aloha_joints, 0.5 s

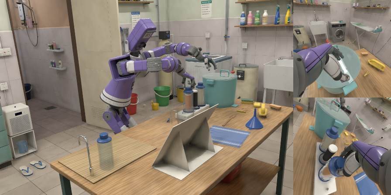R joints 124 35 -103 114 64 -58 59, 494 -10 227, 0 0 -100, 86 51 0, 36, tips 14 19 124, 24 71 125, 6 70 125, -10 40 58. L joints 133 53 -107 96 57 -64 118, 655 263 329, 46 -35 -82, -61 -80 0, 63, tips 15 -8 124, 24 -86 125, 6 -86 125, -10 -40 66. Torso joints 456. Base. Camera 757 -1975 742, -28 92 -28, 96 28 -5
[2.326, 0.920, -1.873, 1.676, 0.999, -1.115, 2.058, 0.66, 0.015, -0.008, 0.124, 0.024, -0.086, 0.125, 0.006, -0.086, 0.125, -0.010, -0.040, 0.066, 2.166, 0.608, -1.793, 1.997, 1.121, -1.013, 1.029, 0.38, 0.014, 0.019, 0.124, 0.024, 0.071, 0.125, 0.006, 0.070, 0.125, -0.010, 0.040, 0.058, 0.456, 0.000, 0.000, 0.000]

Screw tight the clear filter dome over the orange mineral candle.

[2.324, 0.920, -1.874, 1.674, 0.999, -1.112, 2.057, 0.66, 0.015, -0.007, 0.124, 0.024, -0.086, 0.125, 0.006, -0.085, 0.125, -0.010, -0.040, 0.066, 2.141, 0.288, -1.755, 1.861, 1.120, -1.714, 2.070, 0.23, 0.017, 0.040, 0.119, 0.022, 0.058, 0.122, 0.006, 0.061, 0.121, -0.010, 0.041, 0.056, 0.456, 0.000, 0.000, 0.000]
